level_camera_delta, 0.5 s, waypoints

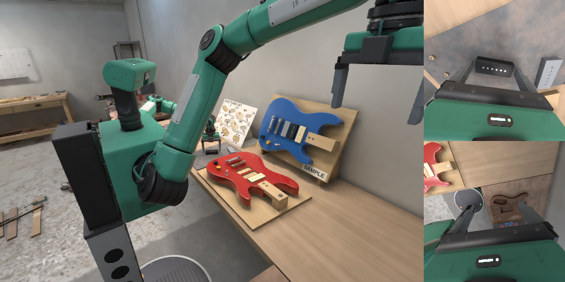R 271 112 347, 0 100 0, 49 0 -87, 110. L -41 629 1236, 0 100 0, 100 0 1, 98. Base. Camera 655, -3 41 91, 100 6 0

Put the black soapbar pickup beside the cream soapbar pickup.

R500500500500500500500 L500501500500500500460 B500500500
